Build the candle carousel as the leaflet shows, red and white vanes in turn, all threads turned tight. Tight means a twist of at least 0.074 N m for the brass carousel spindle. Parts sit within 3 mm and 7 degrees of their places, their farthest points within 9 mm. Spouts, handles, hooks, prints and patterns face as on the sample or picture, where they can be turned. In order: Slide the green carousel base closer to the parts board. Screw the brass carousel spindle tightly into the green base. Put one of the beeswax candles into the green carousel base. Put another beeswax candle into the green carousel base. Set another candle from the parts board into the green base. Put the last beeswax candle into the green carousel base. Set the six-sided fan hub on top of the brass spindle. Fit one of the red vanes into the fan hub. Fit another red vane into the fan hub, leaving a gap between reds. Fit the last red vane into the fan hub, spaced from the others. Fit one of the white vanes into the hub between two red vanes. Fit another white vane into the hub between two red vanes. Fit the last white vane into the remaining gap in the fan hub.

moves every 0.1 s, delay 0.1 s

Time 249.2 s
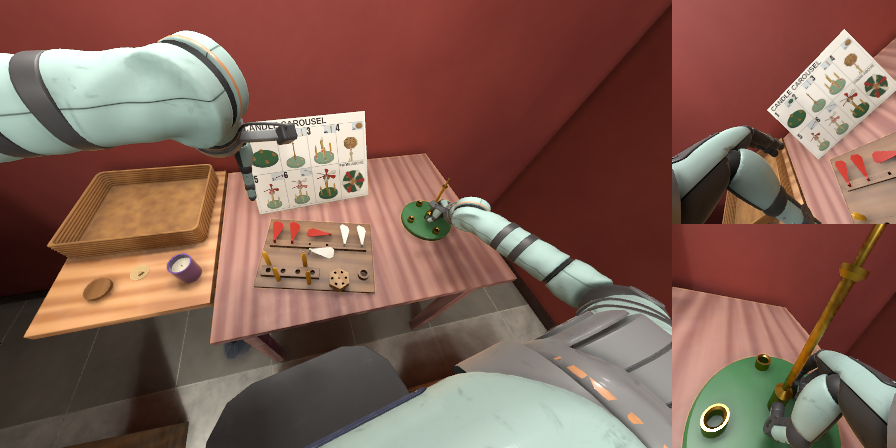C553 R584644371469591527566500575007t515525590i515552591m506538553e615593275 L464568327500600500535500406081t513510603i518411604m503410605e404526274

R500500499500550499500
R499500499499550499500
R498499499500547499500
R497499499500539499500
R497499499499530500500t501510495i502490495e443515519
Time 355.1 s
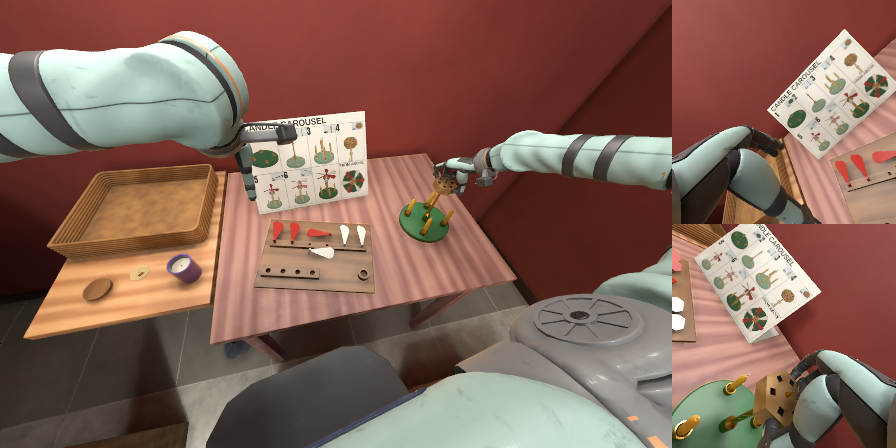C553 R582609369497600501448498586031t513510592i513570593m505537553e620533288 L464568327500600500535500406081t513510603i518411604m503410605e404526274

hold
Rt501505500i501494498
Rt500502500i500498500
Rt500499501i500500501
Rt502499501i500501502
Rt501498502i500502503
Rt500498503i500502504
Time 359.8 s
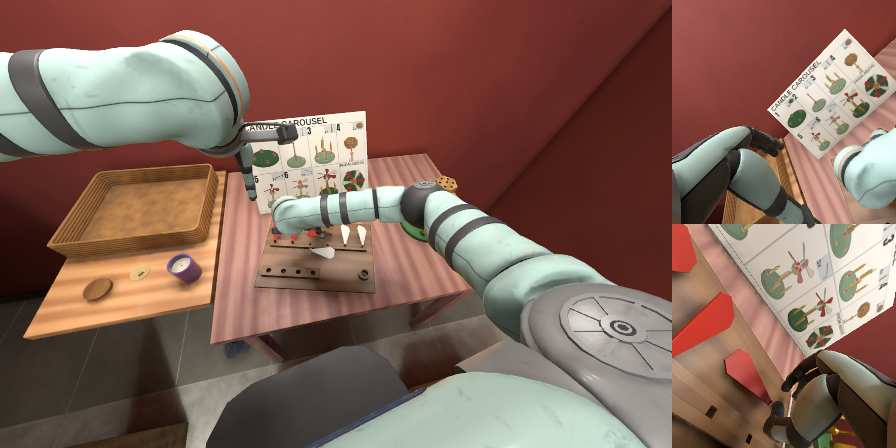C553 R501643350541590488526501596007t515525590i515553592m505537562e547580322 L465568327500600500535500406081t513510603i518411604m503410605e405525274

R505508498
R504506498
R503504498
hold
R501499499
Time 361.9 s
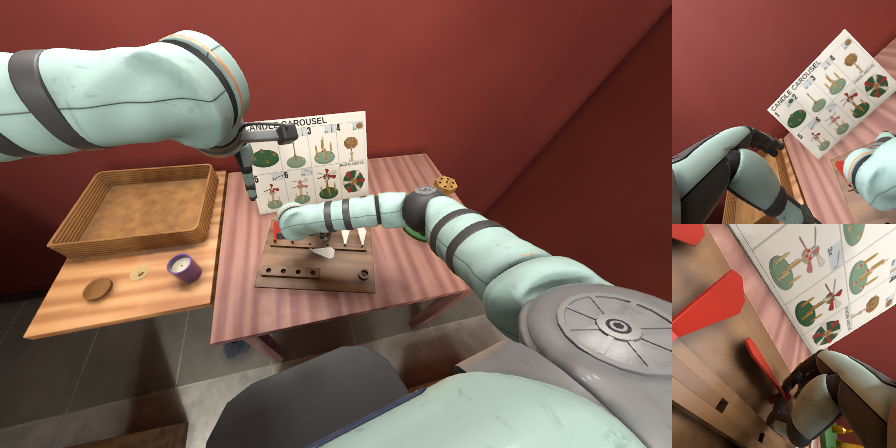C553 R502647350541590488526501596000t515530590i516545591m506537556e548582322 L464568327500600500535500406081t513510603i518411604m503410605e405525274

R501491499
R504483499m500501498
R513477501501498501500
R523473504501497502500
R533469507501497502500
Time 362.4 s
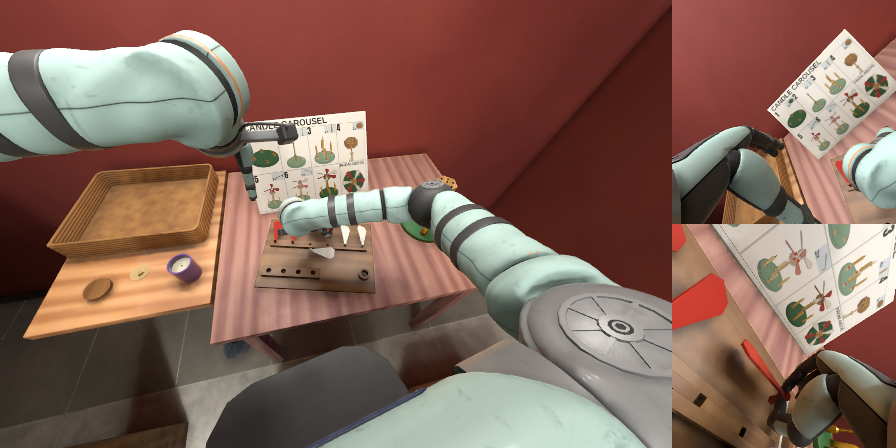C553 R506639351540591490524500597000t514530590i516545592m506538553e557576324 L465568327500600500535500406081t513510603i518411604m503410605e405525274

R540466509501497502500
R543465509501497502500
R544466509501497501500
R544468510502497501500
R545469510501497502500
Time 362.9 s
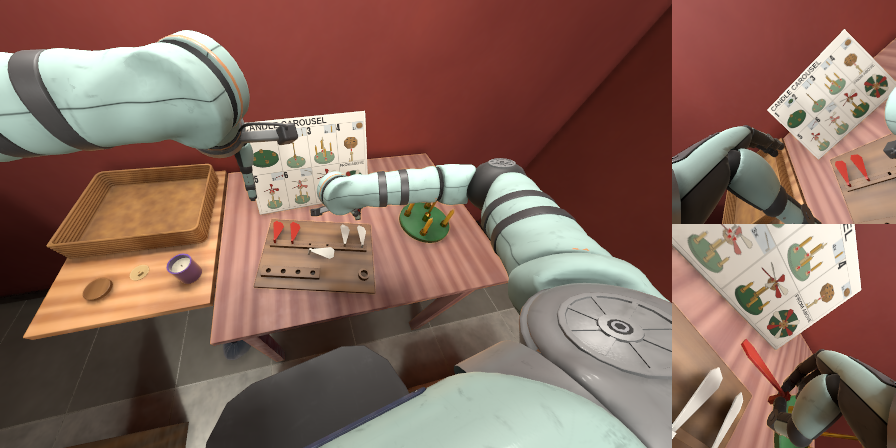C553 R528622356537593495518498598000t514530590i516545592m506538553e583563323 L464568327500600500535500406081t513510603i518411604m503410605e404526274

R546470510501497502500
R546470510501497502500
R546471510501497502500
R546473510501497501500
R547474511501497501500
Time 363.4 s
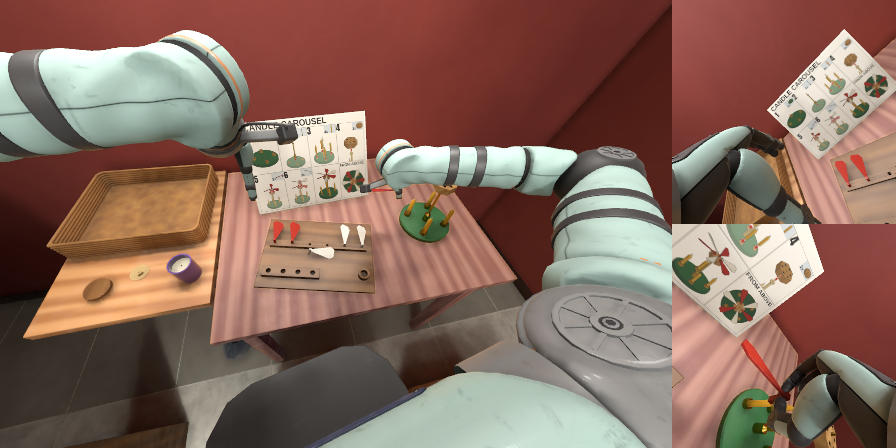C553 R556605364533595499512497599000t514530590i516545592m506538553e606549310 L464568327500600500535500406081t513510603i518411604m503410605e404526274

R547476511502496502500
R543483509502496502500
R536490507501497502500
R525499505501497502500
R514506502501497502500
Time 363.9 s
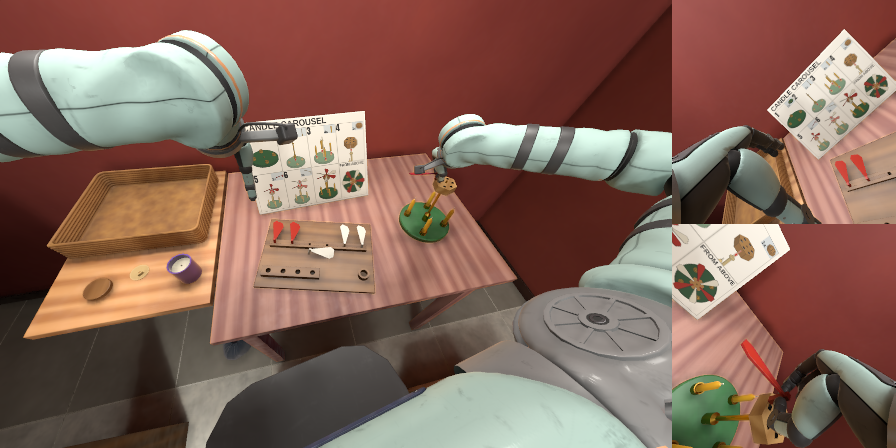C553 R576598369529596503506495600000t514530590i516545592m506538553e617537296 L464568327500600500535500406081t513510603i518411604m503410605e404526274

R506505500
hold
hold
hold
hold
R500500500501499504500
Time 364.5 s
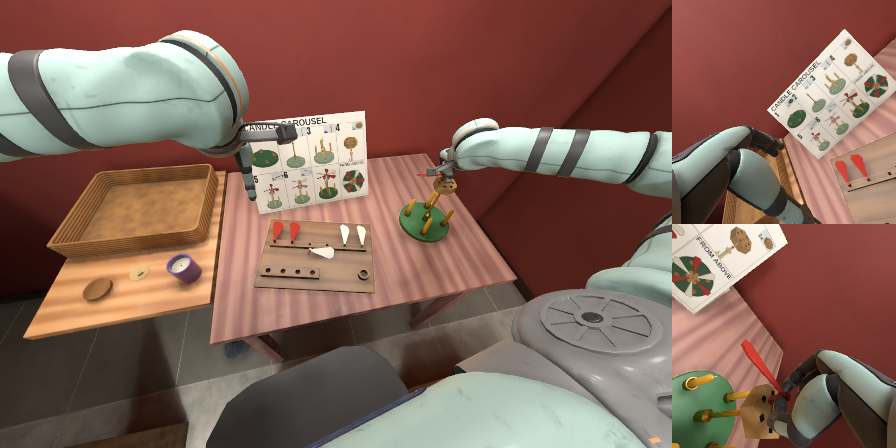C553 R579601369528596504504495600000t514530590i516545592m506538553e617536294 L464568327500600500535500406081t513510603i518411604m503410605e404526274

R499502501502499507500
R499502500502500505500
R499501499501500502500
R499502498
R500502498
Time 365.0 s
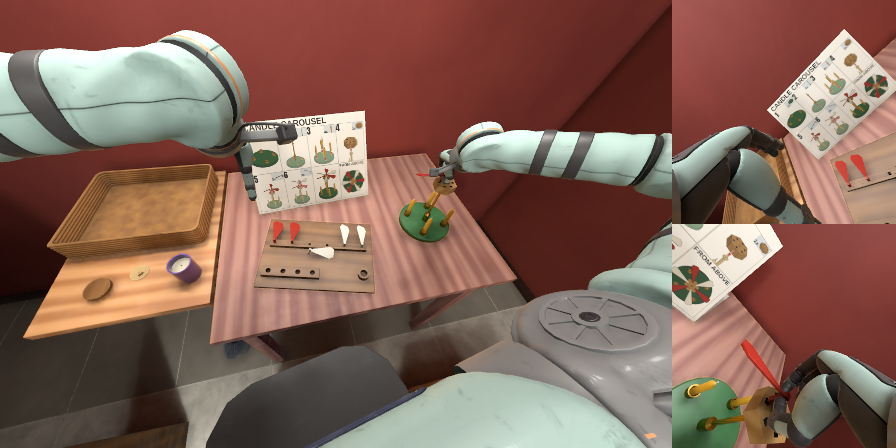C553 R578602370521598506503493600000t514530590i516545592m506538553e618536293 L464568327500600500535500406081t513510603i518411604m503410605e404526274

R500503499
R500503499
R499502499
hold
hold
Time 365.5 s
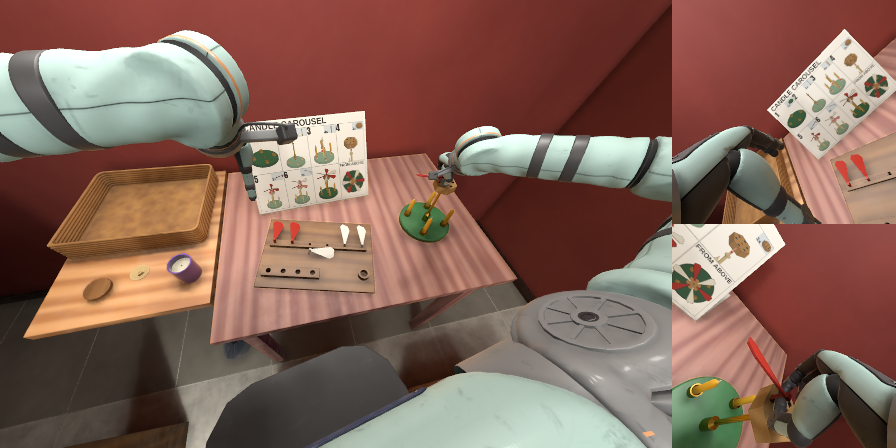C553 R578604370521598506503493600000t514530590i516545592m506538553e618537294 L464568327500600500535500406081t513510603i518411604m503410605e404526274

hold
Rt501503499i501497499
Rt500501500i500499500
Rt500499500i500501500
Rt500498500i500502500
Rt500497500i500503500
R500498498t500497500i499503500
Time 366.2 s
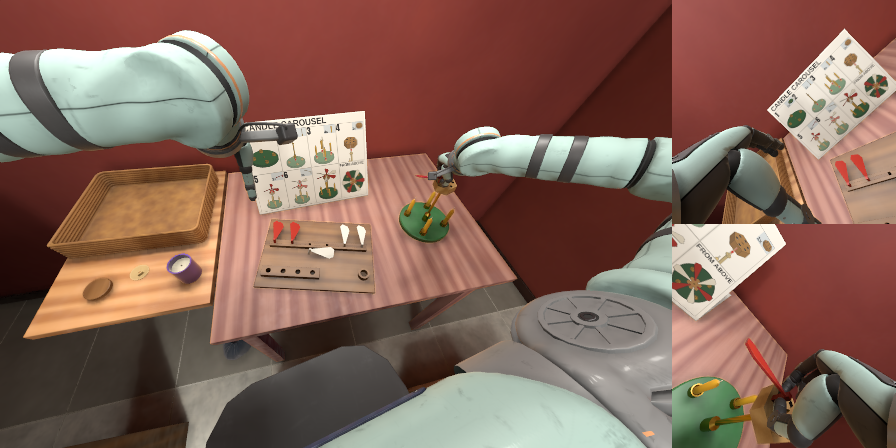C553 R578604370521598506503493600001t514529590i516547592m506538553e618537294 L464568327500600500535500406081t513510603i518411604m503410605e404526274

Rt500497500i499504500m500500501
Rt500499500m500499504
Rt501500500m500498506
Ri500501499m500499506
R500493499499500503500m500500505
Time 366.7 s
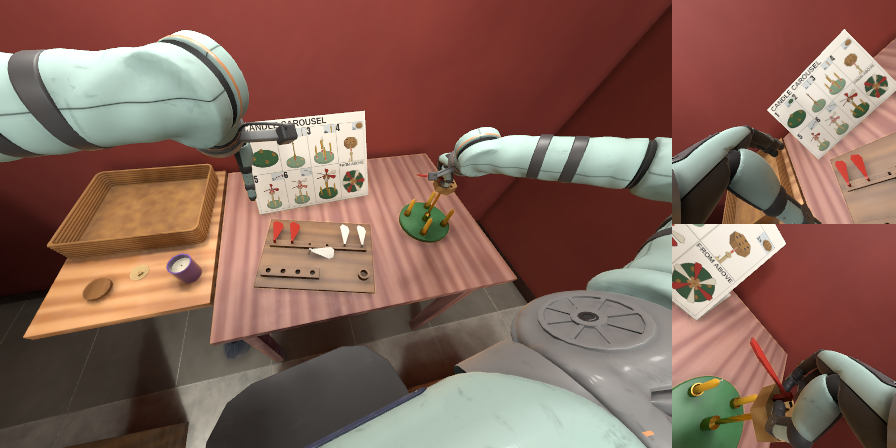C553 R578604370521598506503493600004t514526590i515551592m506536558e618537293 L464568327500600500535500406081t513510603i518411604m503410605e404526274

R501484500497500509500i500501500
R501482500496499513500
R500489499496499514500m500500501
R500496498497500511500
hold
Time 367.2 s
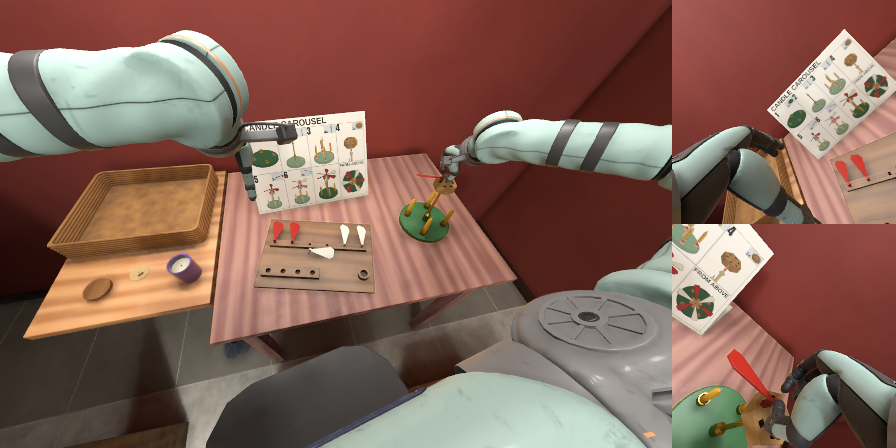C553 R578599370502600500503500600005t515527590i515552592m506536562e619532289 L464568327500600500535500406081t513510603i518411604m503410605e404526274

hold
hold
Rt500505500i501495500
hold
Ri501495500
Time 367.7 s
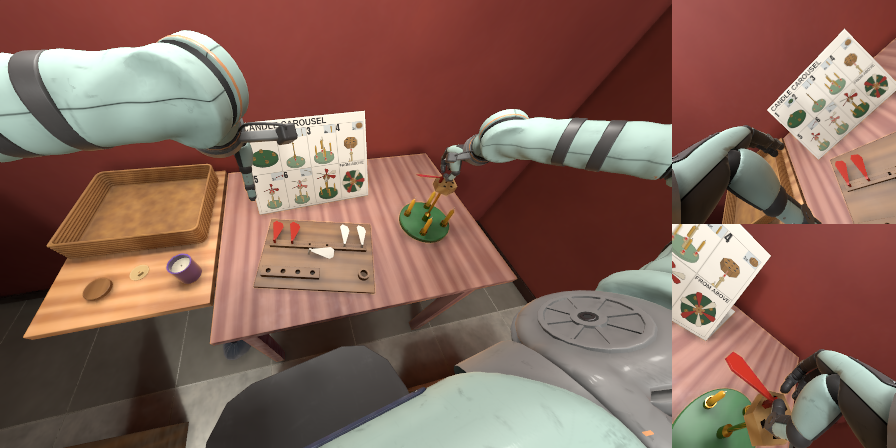C553 R578599370500600500503500600000t515530590i516549592m506536562e619531289 L464568327500600500535500406081t513510603i518411604m503410605e404526274

Rt500503501i500495500
Ri500495500
Rt500503500
R499500499t500504499
R499503499t500501499i500499499
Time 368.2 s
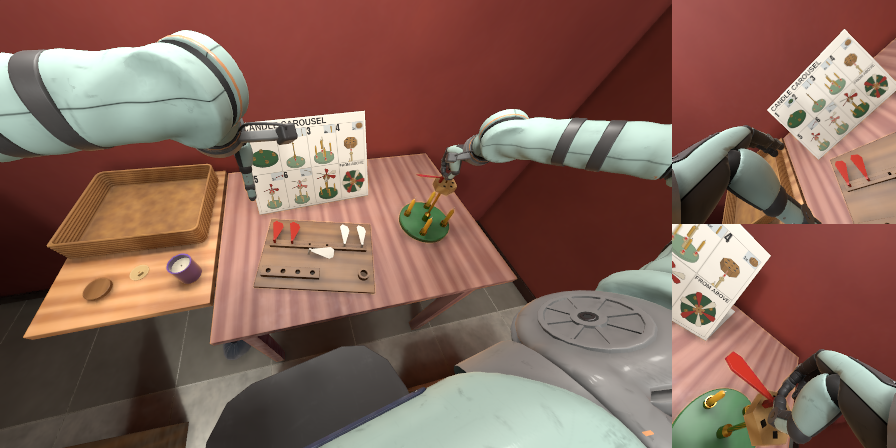C553 R578600370500600500503500600000t515533591i516543592m506536562e619532289 L464568327500600500535500406081t513510603i518411604m503410605e404526274

R499507498t500503498i501496498
R499509498t500502498i501497498m500500498
R500512498t501504498i501495498
R501513499t501506497i501494497m500500497
R501513499m500500497
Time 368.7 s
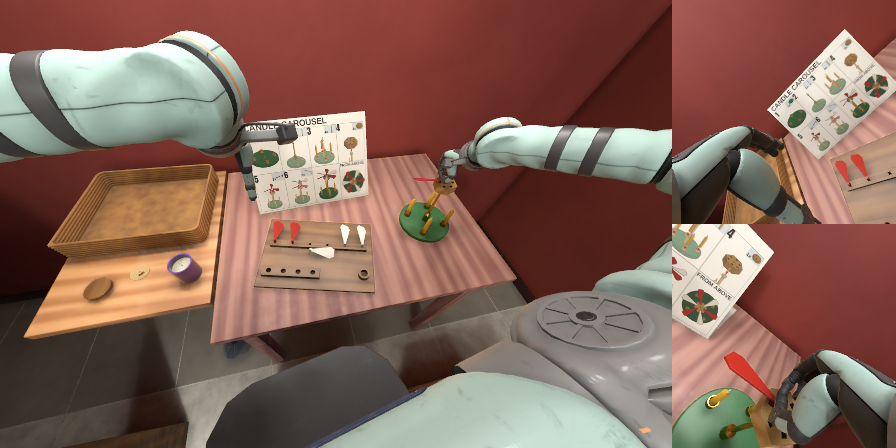C553 R578603371500600501503499600000t515533589i517542590m506536560e620534291 L464568328500600500535500406081t513510603i518411604m503410605e405526275

R501513500
Rm500500497
R502512501
Rm500500497
Rt500499502i499501502m499500506
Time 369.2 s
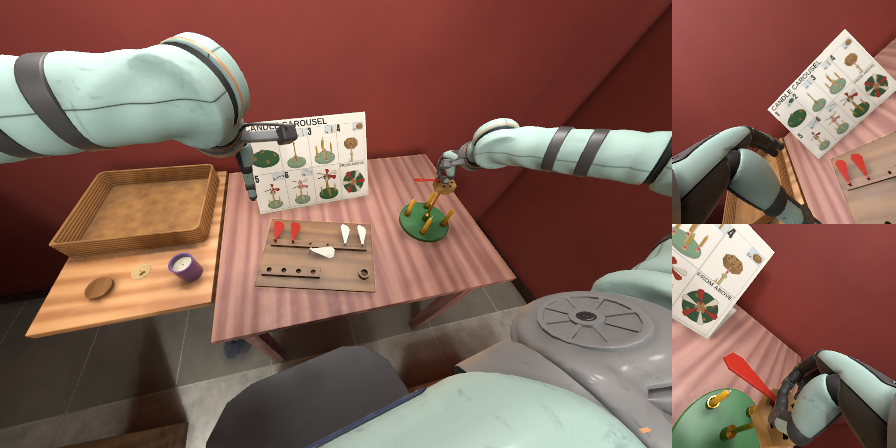C553 R578603372500600500503500600000t515533588i517542589m506536555e620534293 L464568328500600500535500406081t513510603i518411604m503410605e405526275

Rt500502502i499500502
R502508500t500492503i499511503
R502500499t500490504i498512503m500500502
R498491498t500488504m500501501
R491480496t500489504
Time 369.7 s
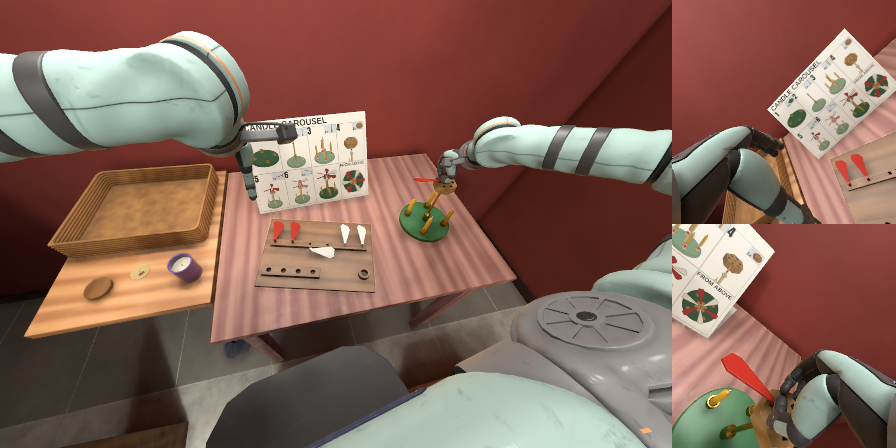C553 R577602370500600499503501600006t515526590i515553592m505536562e619533290 L464568328500600500535500406081t513510603i518411604m503410605e404526274

R476478491501497500500t500495501
R459487487501492500500t500501500
R450498486500487499500t500504499
R448505488500484499500
R449508489500482499500e487518523
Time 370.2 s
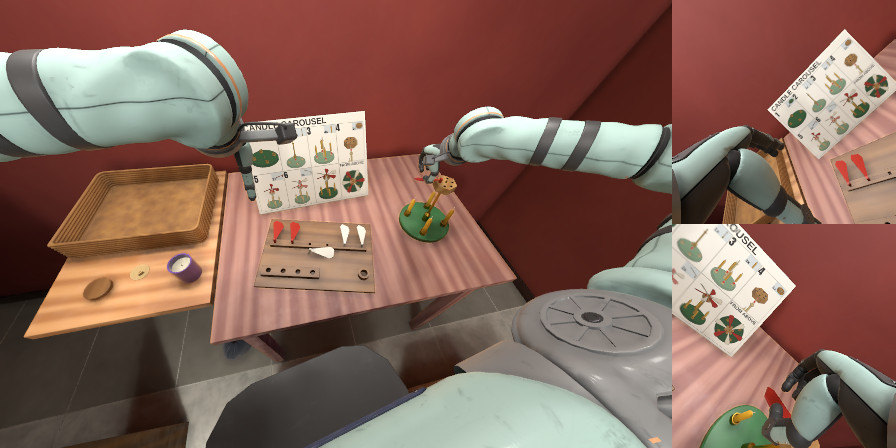C553 R556598365501600500486500599009t515524591i515554592m505537562e617538296 L464568327500600500535500406081t513510603i518411604m503410605e404526274

R450510488500482499500
R450511486500482500500
R450512486500482500500
R450512487500482499500
R450513488501482499500
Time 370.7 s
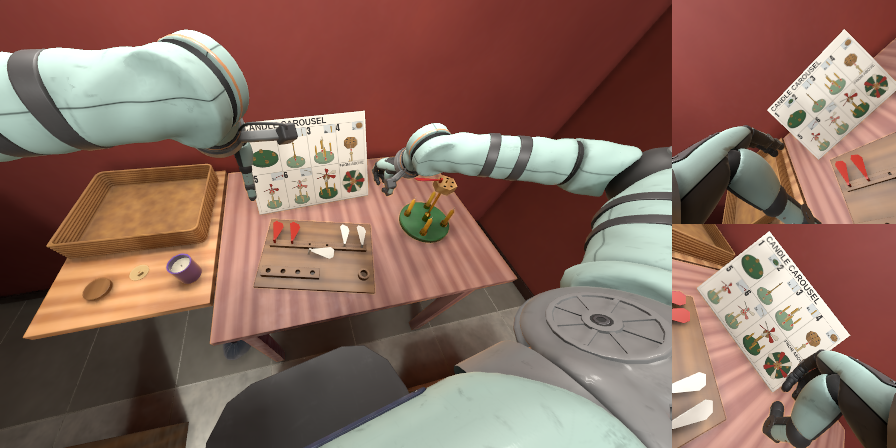C553 R529605359503600501453501588008t515525591i515554592m505537562e607549309 L464568327500600500535500406081t513510603i518411604m503410605e404526274

R451515488501482500500
R451516488500482500500
R451516487500482499500
R452516487501481499500
R452516488501482500500
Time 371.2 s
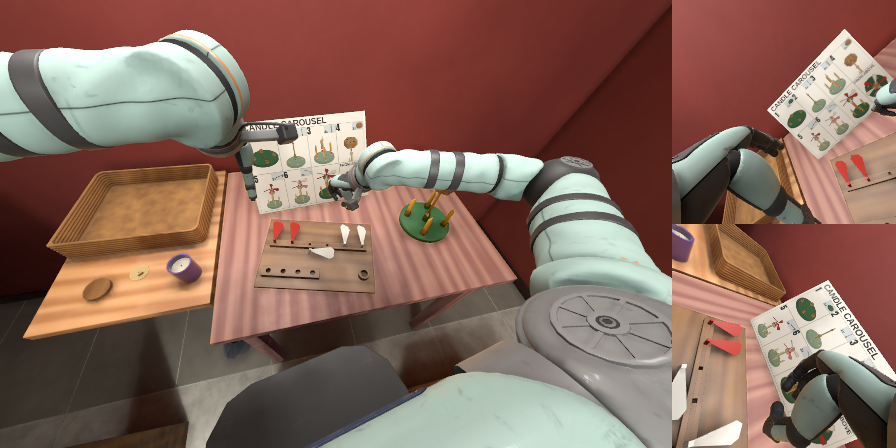C553 R500616352504600503423501564008t515525591i515554592m505537562e590562319 L464568327500600500535500406081t513510603i518411604m503410605e404525274

R452517488501482500500
R453519488501482500500
R453520488501482500500
R454522488501482500500e460515506
R455523489501482500500
